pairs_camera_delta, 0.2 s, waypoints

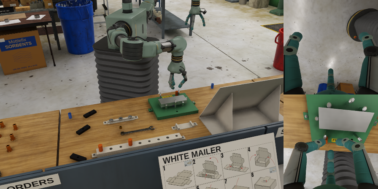R 190 -52 1393, 2 86 52, -98 -8 17, 30, tips 0 -23 147, 20 12 147, -20 11 146. L 410 -540 1938, 3 86 52, -35 49 -80, 142, tips 0 82 147, 71 -41 147, -71 -41 147. Base. Camera 788, -3 -86 -52

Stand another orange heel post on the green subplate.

R: position x=-29 y=+26 z=-40 rotation rx=+0.0 ry=+0.6 rz=+0.4 grip=+1 thumb thumb_x=+0 thumb_y=+1 thumb_z=-1 index index_x=+0 index_y=+0 index_z=+0 middle middle_x=+0 middle_y=+0 middle_z=+0 | L: position x=+0 y=+0 z=+0 rotation rx=+0.1 ry=+0.0 rz=+0.0 | base forward=+0 left=+0 turn_left=+0.0
